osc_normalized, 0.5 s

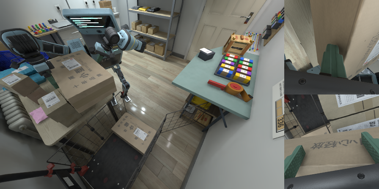R 510 -443 1097, 19 -3 -98, -97 -19 -18, 104. L 445 -168 1101, -26 -61 -75, -1 -77 64, 0. Base. Camera 1143 -249 1490, -54 34 -77, 55 83 -2

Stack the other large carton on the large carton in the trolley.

[0.000, 0.000, 0.000, 0.000, 0.000, 0.000, -0.89, 0.000, 0.000, 0.000, 0.000, 0.000, 0.000, 1.00, 0.133, 0.023, 0.031]
